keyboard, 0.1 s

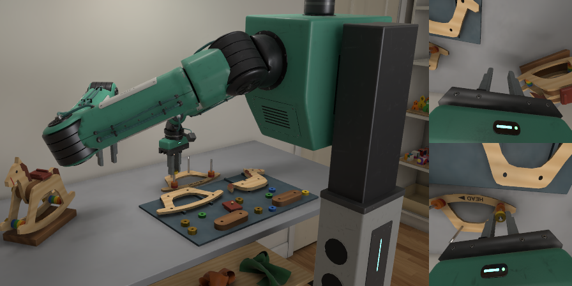R -132 599 1541, 0 100 0, -58 0 -81, 24. L -322 496 1351, 1 100 0, -77 1 -64, 34. Base. Camera 673, 1 31 95, 100 -2 0

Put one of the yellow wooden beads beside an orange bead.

R> f8 x10
